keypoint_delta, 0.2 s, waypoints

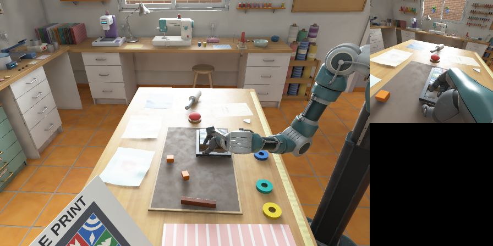R 71 614 780, -51 83 22, 9 -20 98, 19, tips 15 23 124, 16 70 125, 7 43 74, -10 40 66, -21 39 60. Base. Camera 702, -1 54 84, 100 2 0

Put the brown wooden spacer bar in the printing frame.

R495498452502500496502505488t500502501i500499500m500500500r500500500l500500500 B500501500
